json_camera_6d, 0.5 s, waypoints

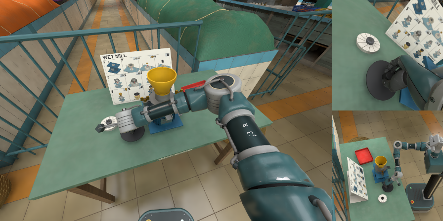R -181 99 636, 0 68 74, -30 -70 64, 18, tips 15 31 124, 21 64 125, 4 65 126, -12 58 122, -28 60 110. Base. Head -3 47. Camera 566, 0 -67 -74
{"arm": {"position": [-0.181, 0.099, 0.636], "rotation": [-0.954, 0.220, -0.203, -0.299, -0.703, 0.645], "gripper": 0.018, "thumb": [0.015, 0.031, 0.124], "index": [0.021, 0.064, 0.125], "middle": [0.004, 0.065, 0.126], "ring": [-0.012, 0.058, 0.122], "little": [-0.028, 0.060, 0.110]}, "base": [0.000, 0.000, 0.000], "head": [-0.060, 0.828]}

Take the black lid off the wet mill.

{"arm": {"position": [-0.182, 0.100, 0.637], "rotation": [-0.954, 0.219, -0.203, -0.299, -0.704, 0.644], "gripper": 0.021, "thumb": [0.015, 0.030, 0.124], "index": [0.021, 0.066, 0.125], "middle": [0.004, 0.067, 0.125], "ring": [-0.012, 0.061, 0.122], "little": [-0.028, 0.063, 0.110]}, "base": [0.000, 0.000, 0.000], "head": [-0.062, 0.827]}
